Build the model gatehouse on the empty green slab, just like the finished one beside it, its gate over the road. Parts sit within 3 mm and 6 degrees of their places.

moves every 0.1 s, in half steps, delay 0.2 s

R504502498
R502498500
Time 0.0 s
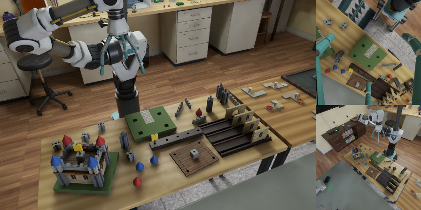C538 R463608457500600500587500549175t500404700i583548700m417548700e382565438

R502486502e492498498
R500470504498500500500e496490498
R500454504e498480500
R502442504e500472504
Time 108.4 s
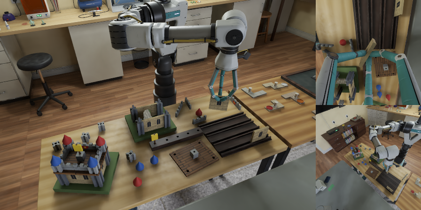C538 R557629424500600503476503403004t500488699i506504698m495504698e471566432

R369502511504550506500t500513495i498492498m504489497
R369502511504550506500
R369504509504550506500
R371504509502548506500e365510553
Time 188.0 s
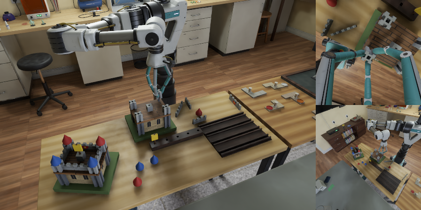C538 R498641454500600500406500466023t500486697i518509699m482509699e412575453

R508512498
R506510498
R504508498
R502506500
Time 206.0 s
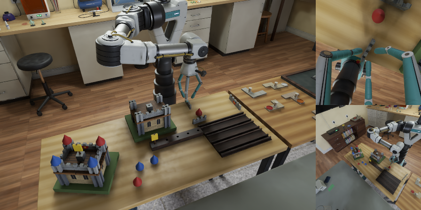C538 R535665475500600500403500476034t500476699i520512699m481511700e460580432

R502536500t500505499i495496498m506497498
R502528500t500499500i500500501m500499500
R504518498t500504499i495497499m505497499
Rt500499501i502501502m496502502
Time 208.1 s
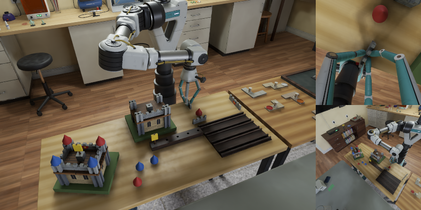C538 R535673475500600500403500477010t500486700i506505700m490506700e461585432

Rt500513495i487491493m514492494
R502496500t500512496m510493496
R502482498t500512496i489490495
R500464498t500511497
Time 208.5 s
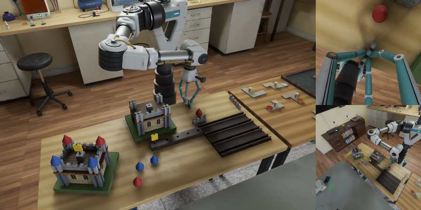C538 R535673475500600500403500477004t500488699i504504699m494504698e461585432

R498448496502498500500i490489495e480462503
R494432494
R487418487502498500500
R473408479502496502500
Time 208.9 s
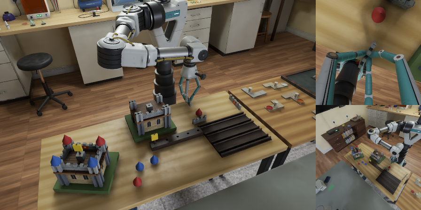C538 R535667475500600500403500476004t500488699i504504699m494504698e460582432

R458404468504496502500t500511496m508492496
R442408457504496502500
R429416446506496502500i491489495
R417430437506494502500e375482547
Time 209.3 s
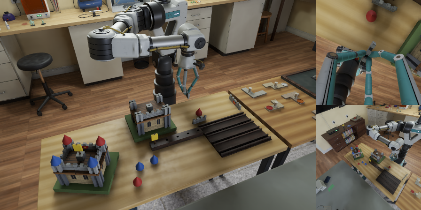C538 R531652472500600501403500474004t500488699i504504699m495504698e452574434

R409444433506494502500e367488557
R404458429504494502500
R400468429504494502500
R398478426504494504500t500512496i491488495m507493496
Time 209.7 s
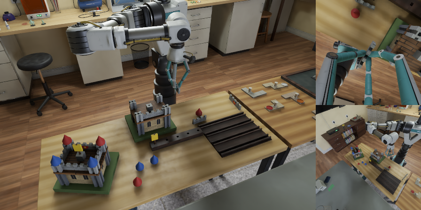C538 R517638462499600505404500472004t500487699i504503699m494504698e433571440

R396486424506494504500
R400492427
R404498429504496502500
R411500435i488492494m510494495
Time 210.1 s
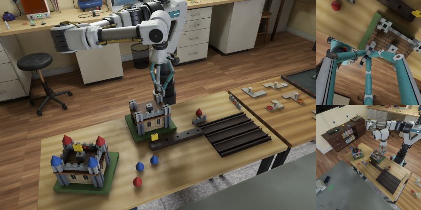C538 R499634450498600507405500468004t500487699i504503699m495504698e415574450

R419502442502496502500
R431504448
R442508457502498502500
R456514468
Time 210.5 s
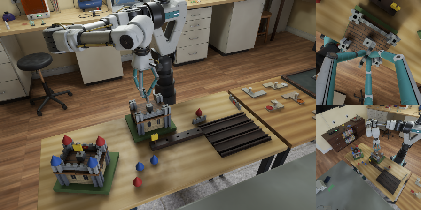C538 R482633439497600509406501466004t500488699i504504699m495504698e404577459

R473522481
R489524489
hold
hold
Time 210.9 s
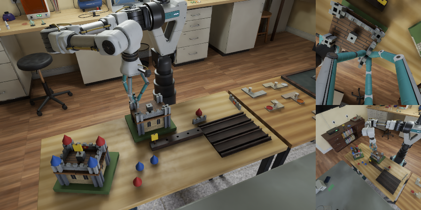C538 R473635433497599510406501466004t500488699i504504699m495504698e400579463

hold
hold
R502502498500498500500
R500506496502496496500
R500508494504494492500t500511496i489490494m510493495
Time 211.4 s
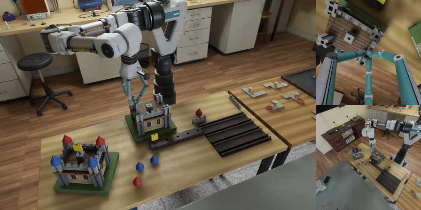C538 R473637432496599510406500465004t500488699i504504699m495504698e400579464

R500510494504496492500
R500510496
R502510498
R504510500
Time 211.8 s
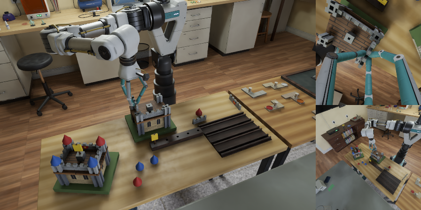C538 R472638432499599512407504463004t500488699i504504699m495504698e399580465

R504508498
R504508496
R504508494
R504508496
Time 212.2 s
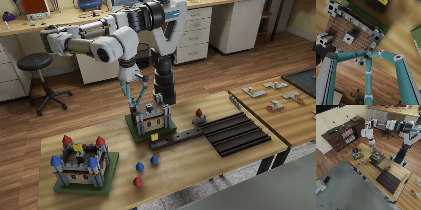C538 R472639432500599512407505463004t500488699i504504699m495504698e399580465

R504508496
R504508498
R502510498498500500500
R502512500496500498500
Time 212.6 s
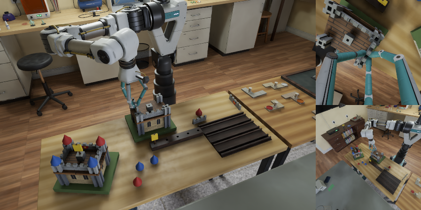C538 R473640431500599512407505463004t500488699i504504699m495504698e399580465

R502512502492500498500
R502512504490500495500i490489495
R500514504490500495500
R500514504490500495500
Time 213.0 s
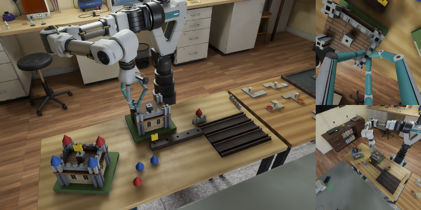C538 R473641431501599510407505463004t500488699i504504699m495504698e398580466

R502516504490498497500
R502516502492500498500
R502514502
R502514500
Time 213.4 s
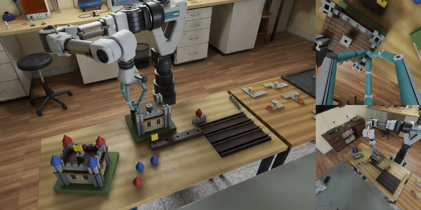C538 R472644432503600504408505462004t500488699i504504699m495504698e395581469

R502512498
R502512498
R502512498
R502512498
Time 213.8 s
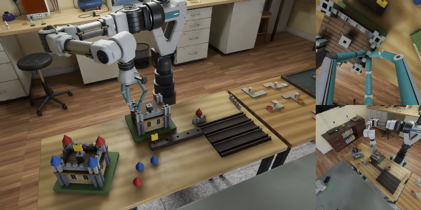C538 R472646432504600502408505462004t500488699i504504699m495504698e394582471

R504510498
R504508498
hold
R502504500
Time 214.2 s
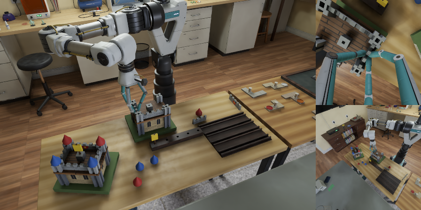C538 R472647432504600502408505462004t500488699i504504699m495504698e394582471

R502504500
hold
hold
R504502498
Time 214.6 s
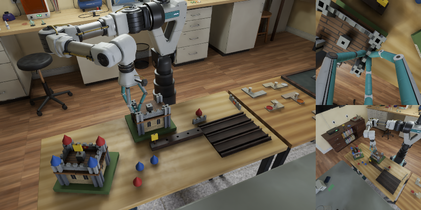C538 R472648432504600502408505462004t500488699i504504699m495504698e394582471

hold
Ri489488494m509493496
hold
Rt500508497i492491495m507494497
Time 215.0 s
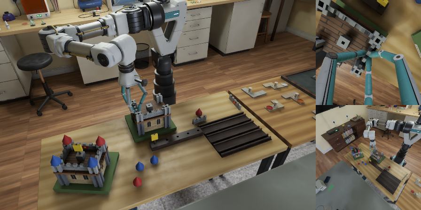C538 R472648432504600502408505462004t500488699i504504699m495504698e394582471

Rt500503499i497497499m502498499
Rt500499500i501500500m500501500
Rt500499500i501501500m499501500
Rt500499500i502501500m498501500
